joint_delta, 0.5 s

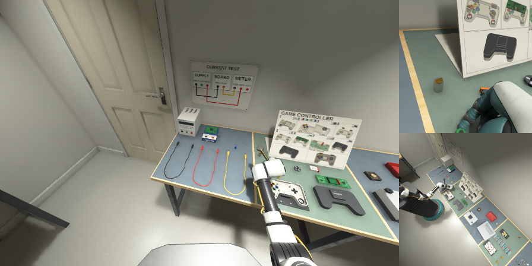R joints 15 14 82 -10 -59 73, 554 -382 19, 36 21 -91, 49 -87 0, 0, tips 15 36 124, 16 59 125, 7 44 69, -10 40 61, -21 39 56. Torso joints 380. Base. Camera 85 -5 691, 76 -1 -66, -1 -100 0

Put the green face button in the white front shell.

R476531600544429478499t500507498i501493498m500500496r500501497l500501498 B500500500
